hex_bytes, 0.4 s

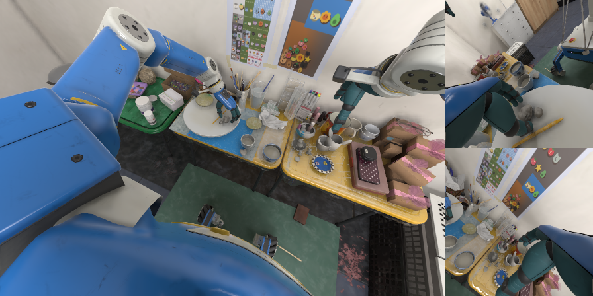R 286 298 295, 0 100 0, 42 0 91, 96, tips 15 -12 123, 21 106 124, 4 106 125. L 21 575 525, 0 100 0, -87 0 49, 45, tips 15 -17 124, 21 -76 125, 4 -77 125. Base. Camera 664, 0 85 53, 100 0 0

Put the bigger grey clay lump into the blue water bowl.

8008008008008008000008008008008008008008008008008057FB81780080080087A800800800800800800800800800800800800
